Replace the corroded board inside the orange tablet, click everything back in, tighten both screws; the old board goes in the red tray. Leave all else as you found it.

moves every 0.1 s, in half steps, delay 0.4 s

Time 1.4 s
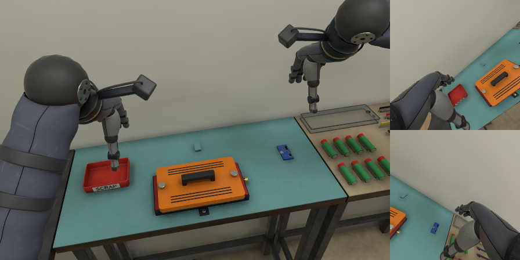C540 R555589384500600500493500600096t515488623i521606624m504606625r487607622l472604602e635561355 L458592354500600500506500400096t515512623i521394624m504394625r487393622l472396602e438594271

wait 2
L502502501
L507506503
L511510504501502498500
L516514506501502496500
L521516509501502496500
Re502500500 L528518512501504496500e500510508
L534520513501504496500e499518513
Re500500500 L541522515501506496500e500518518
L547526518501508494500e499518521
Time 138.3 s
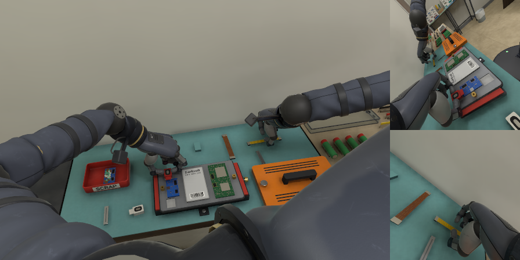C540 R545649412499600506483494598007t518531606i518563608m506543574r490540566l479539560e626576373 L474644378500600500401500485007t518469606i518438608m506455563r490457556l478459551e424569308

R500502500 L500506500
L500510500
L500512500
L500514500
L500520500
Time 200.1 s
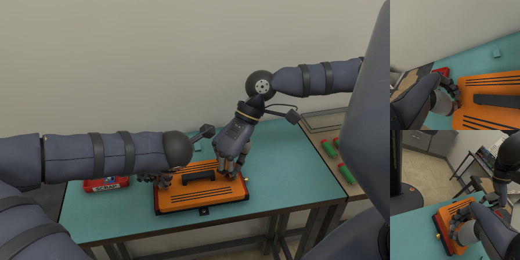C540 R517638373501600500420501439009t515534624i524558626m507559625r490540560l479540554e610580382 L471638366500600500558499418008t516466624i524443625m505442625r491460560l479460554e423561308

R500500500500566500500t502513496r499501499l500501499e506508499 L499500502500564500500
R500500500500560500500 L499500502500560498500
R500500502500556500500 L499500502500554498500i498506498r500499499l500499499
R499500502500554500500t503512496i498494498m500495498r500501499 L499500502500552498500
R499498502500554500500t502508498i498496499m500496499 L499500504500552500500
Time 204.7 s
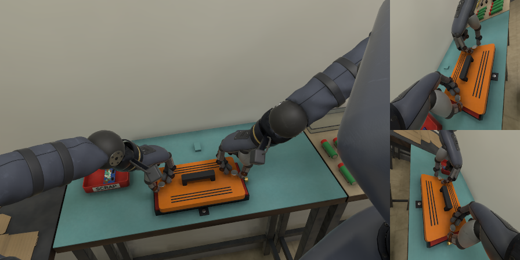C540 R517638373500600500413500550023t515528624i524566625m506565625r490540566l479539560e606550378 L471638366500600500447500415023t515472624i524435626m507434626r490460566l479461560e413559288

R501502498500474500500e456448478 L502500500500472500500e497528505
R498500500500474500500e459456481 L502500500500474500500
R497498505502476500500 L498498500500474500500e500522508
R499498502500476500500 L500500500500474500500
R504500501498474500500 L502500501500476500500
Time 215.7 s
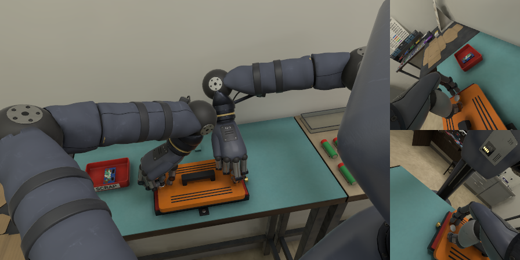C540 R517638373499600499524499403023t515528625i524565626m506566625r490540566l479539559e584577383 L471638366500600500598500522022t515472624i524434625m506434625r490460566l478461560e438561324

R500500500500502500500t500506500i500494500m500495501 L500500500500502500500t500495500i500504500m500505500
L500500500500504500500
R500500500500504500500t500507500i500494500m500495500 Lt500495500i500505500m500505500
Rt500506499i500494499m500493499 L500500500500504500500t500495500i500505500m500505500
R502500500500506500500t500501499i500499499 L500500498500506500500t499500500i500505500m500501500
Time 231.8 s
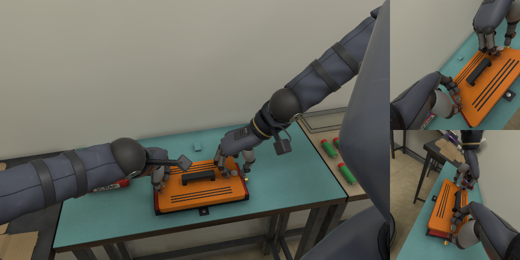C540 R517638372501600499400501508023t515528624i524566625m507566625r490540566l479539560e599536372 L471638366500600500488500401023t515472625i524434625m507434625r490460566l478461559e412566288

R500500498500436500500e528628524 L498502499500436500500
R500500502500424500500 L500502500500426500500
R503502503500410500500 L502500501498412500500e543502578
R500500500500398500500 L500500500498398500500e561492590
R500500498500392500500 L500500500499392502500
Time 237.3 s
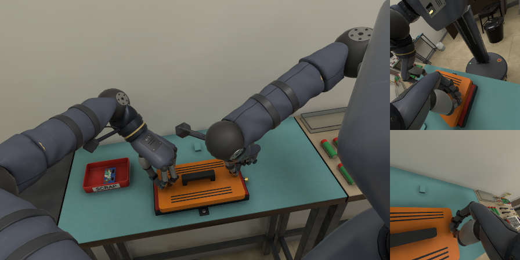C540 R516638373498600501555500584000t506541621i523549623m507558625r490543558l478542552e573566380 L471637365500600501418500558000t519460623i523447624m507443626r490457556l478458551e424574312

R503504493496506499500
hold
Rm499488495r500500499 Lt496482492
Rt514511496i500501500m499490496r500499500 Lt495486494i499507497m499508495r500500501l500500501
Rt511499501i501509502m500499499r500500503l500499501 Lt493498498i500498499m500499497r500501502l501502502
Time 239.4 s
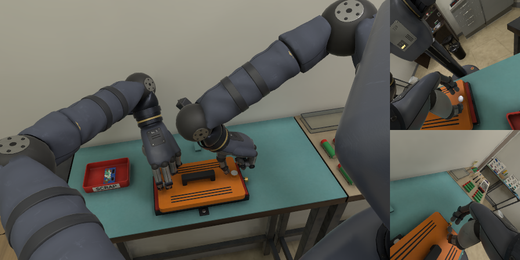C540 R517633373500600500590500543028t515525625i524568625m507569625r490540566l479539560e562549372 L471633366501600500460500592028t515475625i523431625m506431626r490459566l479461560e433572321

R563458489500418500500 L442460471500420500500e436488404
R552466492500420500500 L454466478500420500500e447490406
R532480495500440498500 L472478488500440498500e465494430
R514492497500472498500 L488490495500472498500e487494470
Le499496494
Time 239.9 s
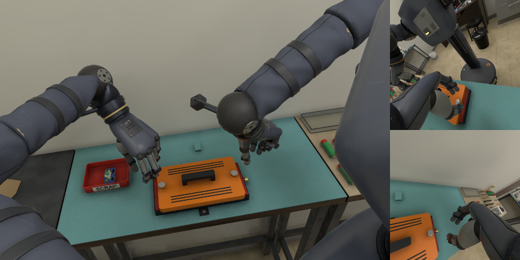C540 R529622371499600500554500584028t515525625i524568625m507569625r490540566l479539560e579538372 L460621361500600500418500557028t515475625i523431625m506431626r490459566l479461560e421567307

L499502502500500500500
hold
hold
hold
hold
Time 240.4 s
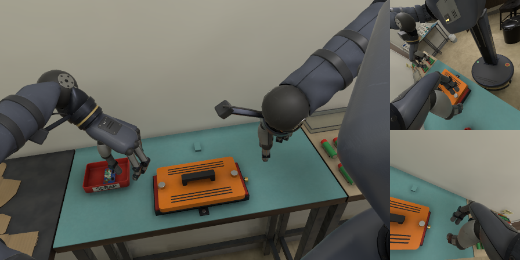C540 R534618370500600500522500598028t515525625i524568625m507569625r490540566l479539560e596534371 L455618358500600500403500526028t515475625i523431625m506431626r490459566l479461560e414565293

hold
hold
hold
hold
hold
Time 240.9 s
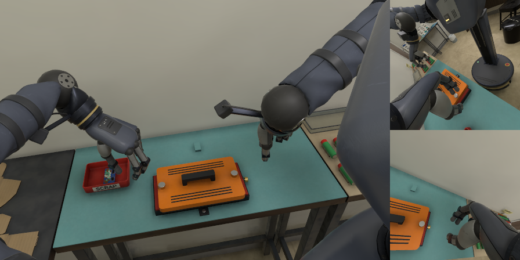C540 R534618370500600500523500597028t515525625i524568625m507569625r490540566l479539560e596534371 L455618358500600500403500526028t515475625i523431625m506431626r490459566l479461560e414565293

hold
hold
hold
hold
hold
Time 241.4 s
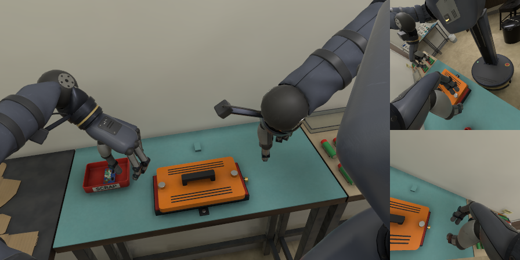C540 R534618370500600500523500597028t515525625i524568625m507569625r490540566l479539560e596534371 L455618358500600500403500526028t515475625i523431625m506431626r490459566l479461560e414565293

done
